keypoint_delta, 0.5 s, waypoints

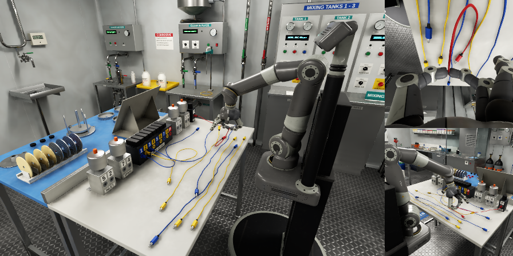R 221 572 1199, 8 94 32, -92 -5 38, 0, tips 0 -14 158, 30 106 170, 0 9 160, -30 107 170. Base. Camera 668, -1 42 91, 100 2 0

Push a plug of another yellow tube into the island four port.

R440439464461503499459501485t500504498i500490506m500492496r500489506 B500500501
